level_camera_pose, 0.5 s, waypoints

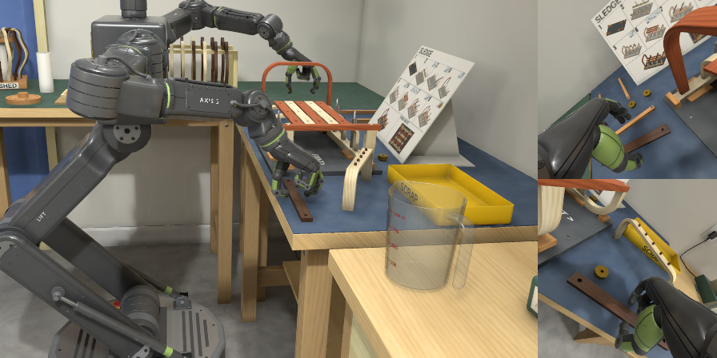R 74 419 1097, 0 100 -1, 99 0 17, 19, tips 16 23 107, 17 69 108, 6 44 64, -10 43 57, -22 41 52. L 118 315 1821, 2 100 -2, -99 2 -13, 62, tips 15 -9 124, 23 -85 125, 6 -85 125, -10 -40 66, -22 -39 59. Base. Camera 1264, 1 33 95, 100 -4 0
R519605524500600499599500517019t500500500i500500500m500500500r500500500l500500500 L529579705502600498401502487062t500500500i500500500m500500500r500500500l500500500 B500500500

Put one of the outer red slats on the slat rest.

R519582543513599510580484558025t500496499i499505499m500500509r500498508l500499506 L524551681504600495401503484038t500489500i500513500m500513500r500500501
